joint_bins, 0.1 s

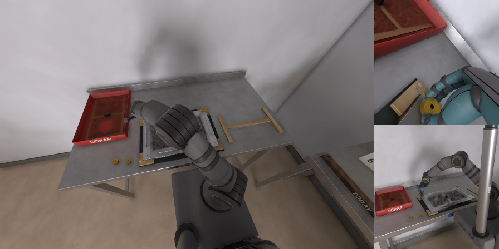R joints -50 36 -16 91 -25 24 55, 521 299 38, 0 1 -100, 100 9 0, 22, tips 10 21 104, 22 54 106, 6 59 106. Torso joints 523. Base. Head -12 54. Camera 11 146 629, 57 -12 -81, -20 -98 0

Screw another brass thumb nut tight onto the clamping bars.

131 125 131 128 129 129 122 80 128 127 128 128 129 128 128 129 128 128 128 128 128 128 128
